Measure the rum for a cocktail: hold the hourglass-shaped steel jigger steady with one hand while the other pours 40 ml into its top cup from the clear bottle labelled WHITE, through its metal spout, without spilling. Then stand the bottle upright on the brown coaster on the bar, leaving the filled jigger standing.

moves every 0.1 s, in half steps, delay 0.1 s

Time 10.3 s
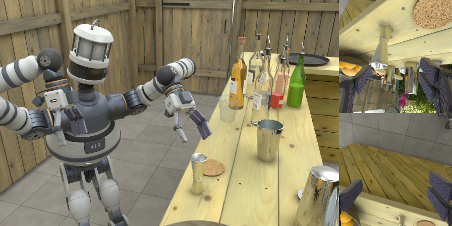C523 R430605456523594477507522597103e354579470 L521609468540564434580511560084e518583568

R572512494464428494496e515518481 L543486586501480492500e531536547
R572512494462428494500e513520483 L547484595501478492500e529538552
R570510494461430495496e513520483 L548482599501478494505e526536554
R570512496459432495500e513522481 L550482601501478494500e522538555
R570510496458434493496e513522481 L550480603501478492503e516534558
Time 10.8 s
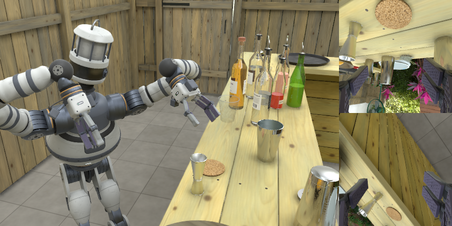C523 R447608455544584469454551573093e359584466 L531604490554560441569508572090e525591581

R572514494456436493500e513526481 L550482603501478492500e511530561
R572510494454436494496e513526481 L551480605501478492500e505528562
R570512496452438492500e515528481 L551482605501478492500e505536554
R570512494450440492497e515530481 L551480605501476492505e505536550
R568512494450444493500e517532481 L550482603501476494500e500534549
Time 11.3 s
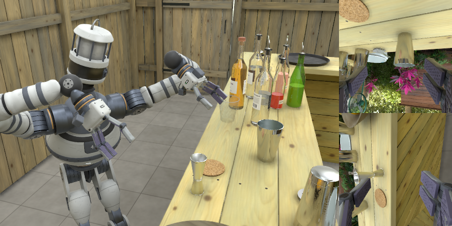C523 R465611453565569469431571515082e363589461 L543599516568555451556504583096e528600597

R570510494448446491500 L548480603501478494500e498534547
R570512496447448489500 L548482603501478492500e499540541
R570512496445450489497 L551480605501476492504e497538539
R568514494446454493500 L550482603501476492500e494536538
R568512492446458495500 L548480601499478492500e492534536
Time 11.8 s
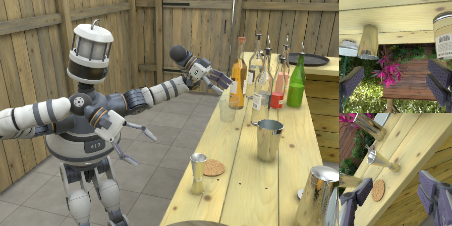C523 R482614452582551475443567452078e369597457 L555595541579550465540502592102e528610608

R564510495447462497500 L545482596499478492500e493532532
R560510494447466501500 L542486588501478494500e493528528
R554512493450472505500 L536486579501480494500e494522521
R546510494454478506500 L532488566501484494500
R536508496461482507500 L525490552499488496500
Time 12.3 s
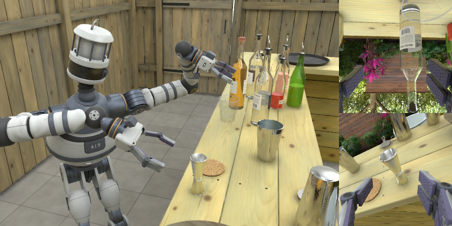C523 R497617451588543481464536414078e379600457 L565591563586546478525501597102e526617616

R526504497467486506500 L519492539499492496500
R518502497476488504500 L513494528
R512502498484492503500 L507496517
R506502499492496501500 L504498510500498500500
R504500499496500501500
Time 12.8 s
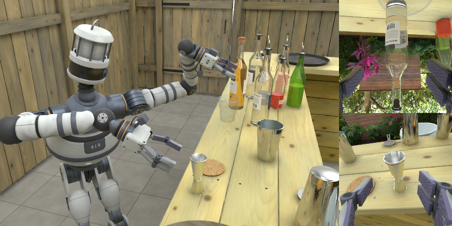C523 R503618451589542481473514405078e384599458 L569589571588544481521500598102e525620619

hold
R500500498
hold
hold
R506502499 L504502499
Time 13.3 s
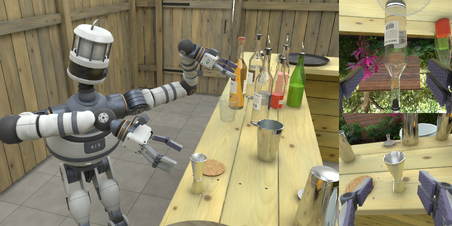C523 R503618450589542480472513405078e385599458 L569589571588544482520500598102e525620619

R514506498 L510504498
R531514493 L526510496
R547520490 L541516493
R556526486 L557524488
R560528485500500500500 L566528484
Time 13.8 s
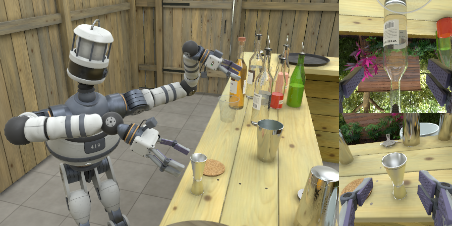C523 R510621449588542480472513405078e390600459 L575591570588544482520500598102e524621619

R560526485 L572530483
R556524486 L575530485
R541516491 L573528485
R523510494 L571528486
R510502496 L563524487
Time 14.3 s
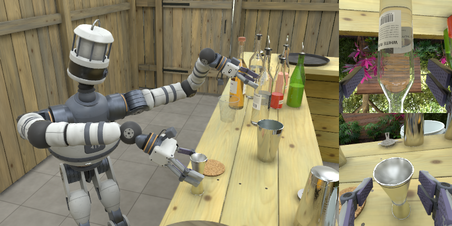C523 R523626446588543480473513405078e404606464 L593598566588544482520500598102e525622619

L553520489
L533514492
R500500500 L517506495
hold
hold
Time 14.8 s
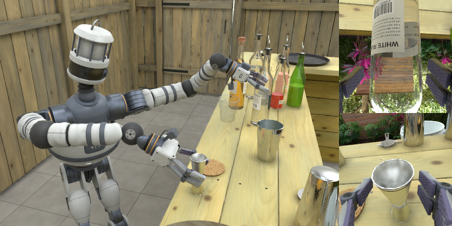C523 R523627446588542480472513405078e405606464 L603602564588544482520500598102e525622617

hold
R500500500500500500460 L500500500500500500460
R500500500500500500460 L500500500500500500460
R500500500500500500460 L500500500500500500460
hold
L500500500500500500460
R500500500500500500469 L500502498500500500460
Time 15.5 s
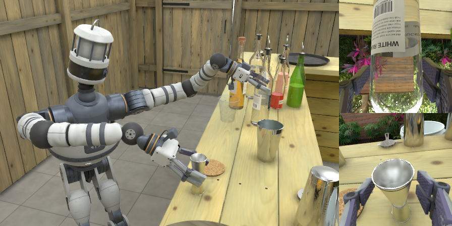C523 R523627446588542480472513405063e405606464 L603602564588544482520500598072e525622617

L500502500500500500490
L500502500500500500490
L500500500500500500490
L500498500
L500492500
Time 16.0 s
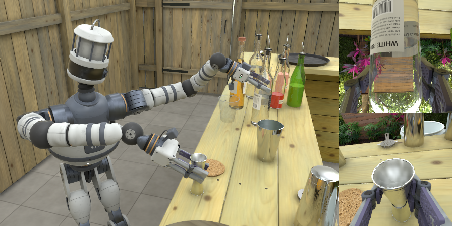C523 R523627446588542480472513405036e405606464 L603602564588544482520500598071e526622617

L500480500
L500468500
L498458498
L496458499
L496466501
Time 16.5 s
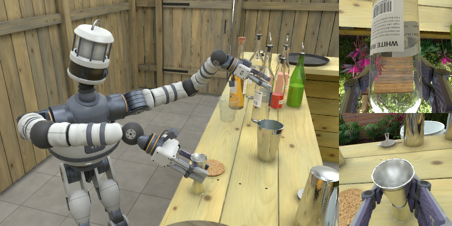C523 R523627446588542480472513405036e405606464 L603598564588544482520500598071e526620615

L496478499
L498490500
hold
hold
hold
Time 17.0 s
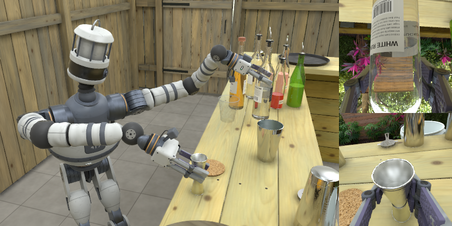C523 R524627446588542480472513405036e405606464 L603594564588544482520500598071e527618613

hold
hold
L496496499
hold
hold
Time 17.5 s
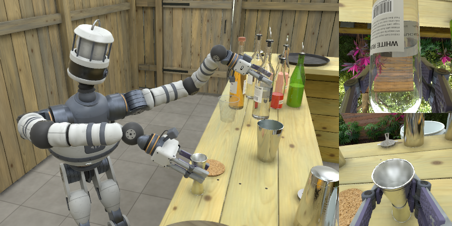C523 R524627446588542480472513405036e405606464 L603594564588544482520500598071e527618613

hold
L496494499502500500500
L495494497504502499500
L492494489510502498500
L490496477515504495500
